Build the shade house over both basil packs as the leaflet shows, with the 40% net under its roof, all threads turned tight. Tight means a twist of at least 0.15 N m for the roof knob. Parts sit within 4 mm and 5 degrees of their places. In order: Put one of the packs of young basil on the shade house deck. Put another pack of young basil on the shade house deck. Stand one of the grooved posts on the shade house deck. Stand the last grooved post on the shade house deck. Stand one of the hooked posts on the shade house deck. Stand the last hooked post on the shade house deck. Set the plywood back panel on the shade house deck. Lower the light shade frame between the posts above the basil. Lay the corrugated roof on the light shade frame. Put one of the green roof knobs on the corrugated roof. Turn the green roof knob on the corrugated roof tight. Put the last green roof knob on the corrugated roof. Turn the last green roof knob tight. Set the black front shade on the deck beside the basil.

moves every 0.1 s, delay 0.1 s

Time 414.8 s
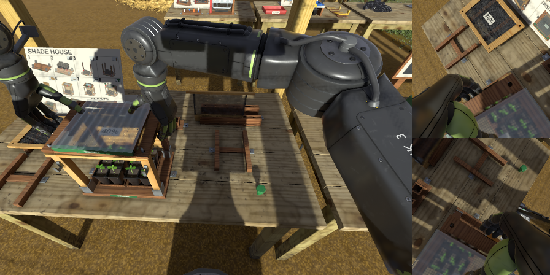C548 R459586345433573511573568493079t515500624i521594625m503595625r488594622l472595607e540534308 L405587347559581503581441497075t515500624i521411625m504409625r487406621l473405607e374548273 E502548

R505499499m501498500 L496503499
R506498499 L494503499i501490499m500493500
R507498499m500498500 L492502499i501489499
R506498499 L494502499m500493501
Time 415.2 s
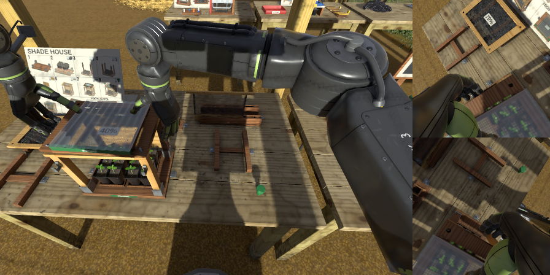C548 R461586344432573511573568493079t515500624i521594625m504594625r488594622l472595607e542534308 L403587347559581503581441497078t515500624i521405625m504410624r487406621l473405607e373548272 E502548

Li500502501m500496501
L501498498i499506501m500503500
Lm500504500
Li500503500m500503500
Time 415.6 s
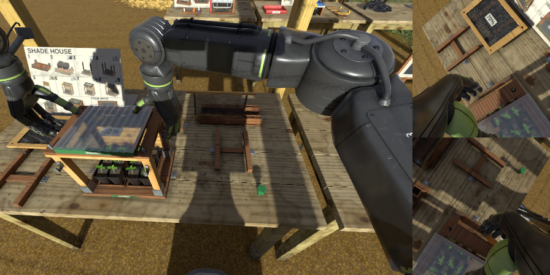C548 R463586344432573511573568493078t515500624i521594625m504594625r488594622l472595607e545533308 L402588346559581503581441497080t515500624i521405625m504405625r487406621l473405607e374548271 E502548

hold
R504497498
R513490497 L500498499
R522482497 L499497499
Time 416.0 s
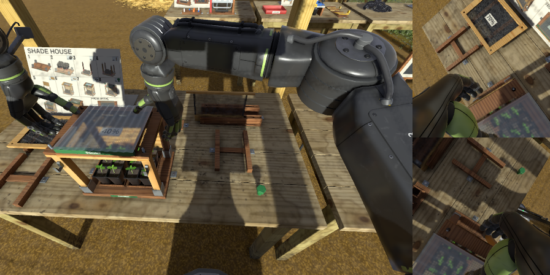C548 R464585344432573511573568493078t515500624i521594625m504594625r488594622l472595607e545533308 L402587346559581503581441497078t515500624i521407625m504406625r487406621l473405607e374548271 E502548

R529477497 L499496499
R534476496500497500500e528486496 L498495499
R541479497502491499500 L497495499e500496499
R547483498504487497500 L497496499
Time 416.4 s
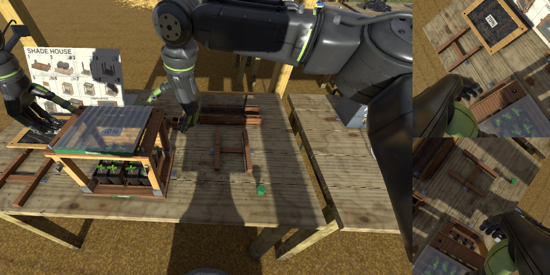C548 R476576343432573510573569496078t515500624i521594625m504594625r488594622l472595607e556528307 L401586346559581503581441497078t515500624i521407625m504406625r487406621l473405607e374548271 E502548

R551488499506486496500 L497496499
R552493500507488495500 L496496499
R553496500509490495500 L496495499
R553498499510491495500 L496495499
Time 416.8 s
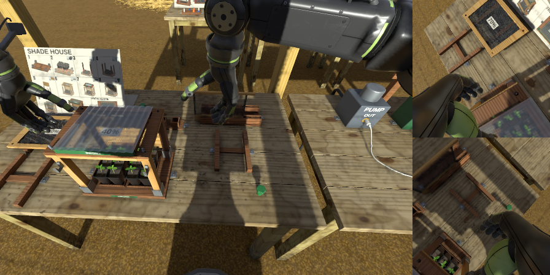C548 R498572343435576505576563517078t515500624i521594625m504594625r488593622l472595607e575526303 L398585347559581503581441497078t515500624i521407625m504406625r487406621l473405607e373547271 E502548

R553499498510492494500 L496494498
R552500498511494494500e541501477 L496494498
R552500497512494495500e541502473 L496495499
R552500496513494495500e542506470 L496495499
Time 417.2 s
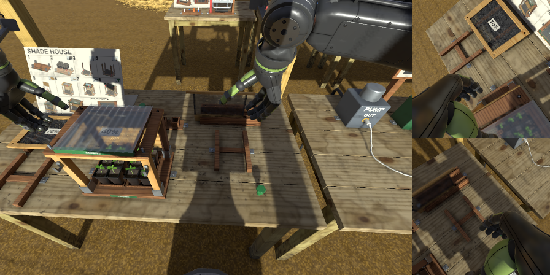C548 R521572343441580511577552536078t515500624i521594625m504594625r488594622l472595607e595526295 L396583347559581503581441497078t515500624i521407625m504406625r487406621l473405607e373546271 E502548

R552499496514495495500e541510467 L496495499
R553500495515496496500e539513463 L496495499
R553500494515497496500 L496495499
R552499492516497497500 L496495499
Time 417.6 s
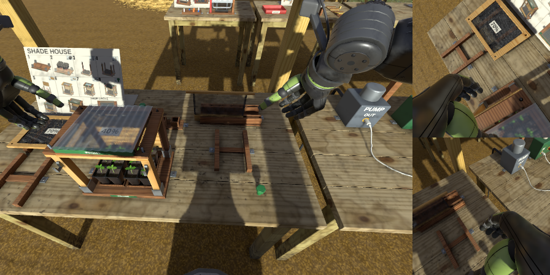C548 R544572342445580524577538551078t515500624i521594625m504594625r488593622l472595607e613530279 L394581347559581503581441497078t515500624i521407625m504406625r487406621l473405607e373546271 E502548

R552499491517497497500 L496496499
R553499490517498498500 L497495499
R552500489517498499500 L497495499
R552501489517498500500 L497496499
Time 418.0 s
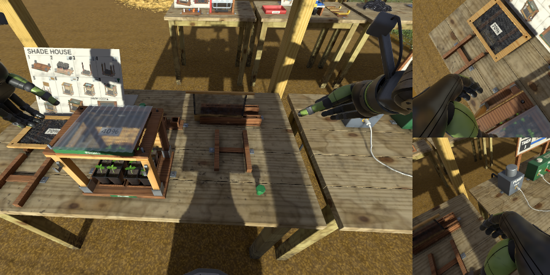C548 R567572339447574542576520561078t515500624i521594625m504594625r488594622l472595607e628541257 L392580347559581503581441497078t515500624i521407625m504406625r487406621l473405607e373546271 E502548

R551501488517498500500 L497497499
R549501487516498500500 L498498500
R540501489513498501500 L498498500
R529501492509499501500e495515467 L498498499
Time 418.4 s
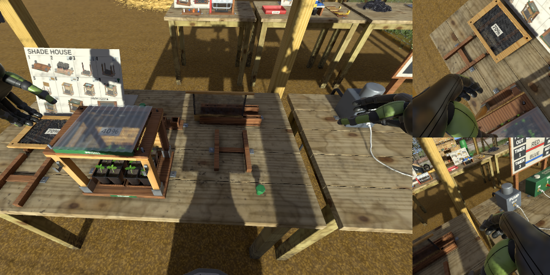C548 R588572335446562557574504567078t515500624i521594625m504594625r488594622l472595607e633553228 L391579347559581503581441497078t515500624i521407625m504406625r487406621l473405607e373545272 E502548

R515501496505499500500
R504499499502500500500
hold
hold
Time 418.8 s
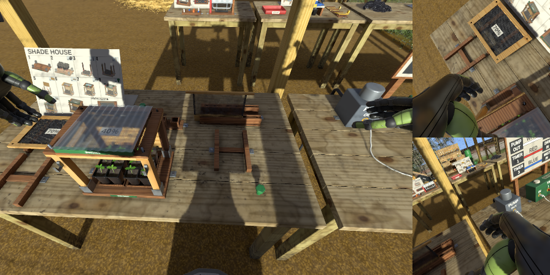C548 R594573334445558560573500568078t515500624i521594625m504594625r488593622l472595607e631557219 L390579347559581503581441497078t515500624i521407625m504406625r487406621l473405607e373545272 E502548

hold
hold
R499499499 L499498499
hold
hold
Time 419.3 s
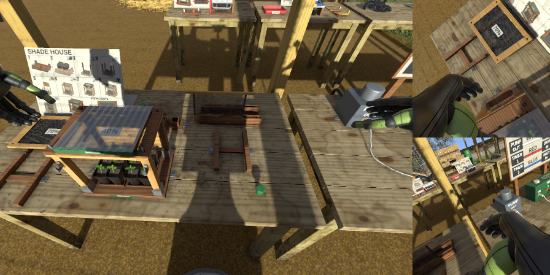C548 R593573334445558560574500568078t515500624i521594625m504594625r488593622l472595607e632557219 L390579347559581503581441497078t515500624i521407625m504406625r487406621l473405607e373545272 E502548

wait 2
Lt500502500i500497500m500499500r500503500
L500499498t500506500i501493500m501495500r500519496l501512503
Lt500510499i502490499m502491500r501544478l505540498
Lt500509499i502495500m502489500r503547455l507554475
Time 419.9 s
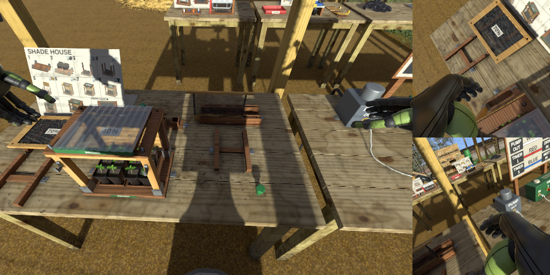C548 R593573334445558560574500568078t515500624i521594625m504594625r488593622l472595607e632557219 L390579347559581503581441497084t515503624i521403625m504405625r487413620l473408608e373545272 E502548

Lt500506499i502495499r503529453l505539452
Ll501513460
Ll500499479
Li500499500r500500497l501499496
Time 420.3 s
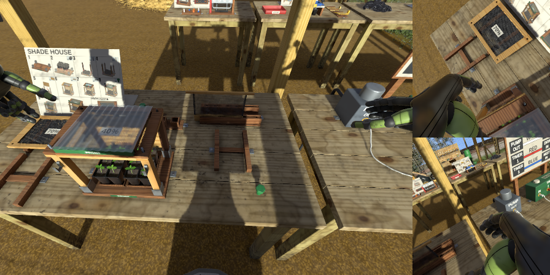C548 R593573334445558560574500568078t515500624i521594625m504594625r488593622l472595607e632557219 L390579347559581503581441497096t515512623i524395624m506394626r490460570l479463566e373545272 E502548

Lr500500498l501500498
Ll500500498
L504498499500501500500t500487502i500508501m500508500
L517496499502505502500t500483502i500513501m500512500
